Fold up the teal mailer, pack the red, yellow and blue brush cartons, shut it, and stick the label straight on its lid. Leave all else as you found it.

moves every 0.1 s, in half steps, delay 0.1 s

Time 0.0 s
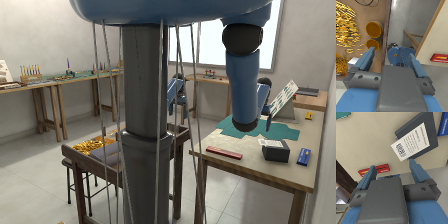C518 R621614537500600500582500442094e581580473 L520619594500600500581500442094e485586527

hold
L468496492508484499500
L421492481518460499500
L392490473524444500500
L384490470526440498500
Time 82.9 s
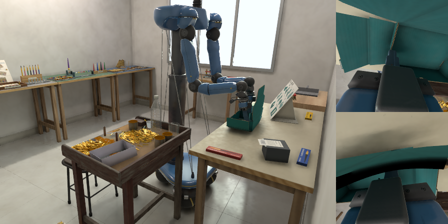C518 R637633621522597487448500414000e553584663 L661636675511599493445500416000e608583744

R447446448510500499500
R430466443518500499500
R422476439530498498500
R428484439538498497500
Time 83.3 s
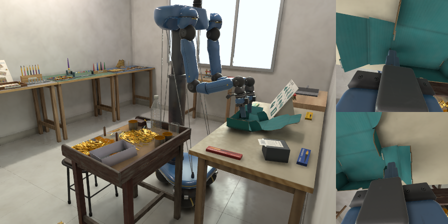C518 R624623609523597497449510415000e550584659 L661636675511599493445500416000e608583744

R447520454542498497500
R468560474544498497500
R490584495542498497500
R505588508538500497500
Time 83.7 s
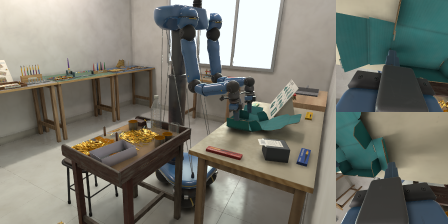C518 R614630601527592529451539422000e553581648 L661636675511599493445500416000e608583744

R504556504528500496500
R498512496516500495520
R506478506506500496500
R518462529502500498540
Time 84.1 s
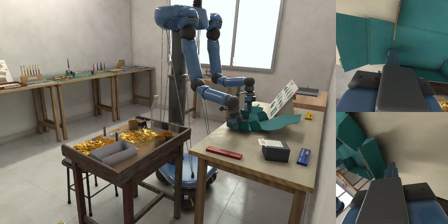C518 R614638601530584545453554430000e555579642 L661636675510599493445500416000e608583744

R525462540500500500540
R527472542500500500540
R539484553502500498527
R548492567506500496500
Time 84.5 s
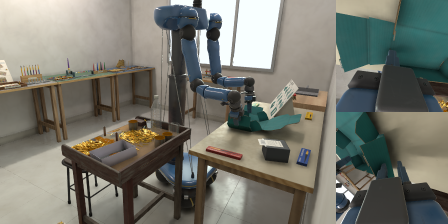C518 R619631610531584546454555430045e554581648 L661636675511599493445500416000e608583744

R549502570
R544516565
R537524551496500498500
R526528534486500495500
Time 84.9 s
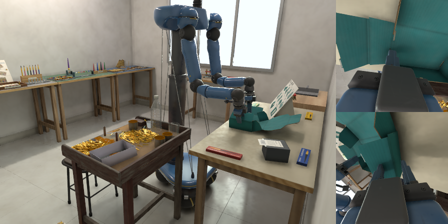C518 R629632625532582547455557431050e554582654 L661636675511599493445500416000e608583744

R517530517458504499500
R511536509429508505496
R508548505420514505500
R510566501424518499487
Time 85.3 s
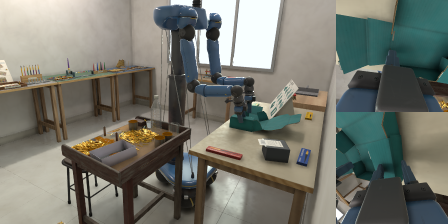C518 R632633627535593515452531418051e547584664 L660636675512599493445500416000e608583744

R513506491500500502500 L510504495500500502500 B500500500
hold
R507510490494502502513
hold
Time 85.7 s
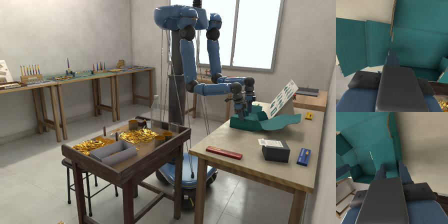C518 R634632627535592516453532418038e548585663 L661637675510599493445500416000e609583744

hold
hold
R496508498
hold
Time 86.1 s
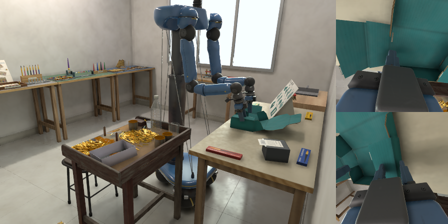C518 R633632627535593514452531418051e547584664 L661636675511599493445500417000e608583744

hold
hold
hold
hold
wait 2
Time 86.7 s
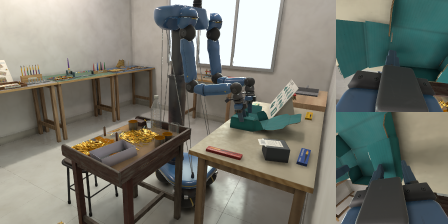C518 R633633627534593514452531418051e547584664 L661636675511599493445500416000e608583744

hold
R500504498500500500460 L500496502500500500540
R500504498500500500460 L499460508502498502540
R500504496500500502460 L498424506504498504540
L483426481504498504540
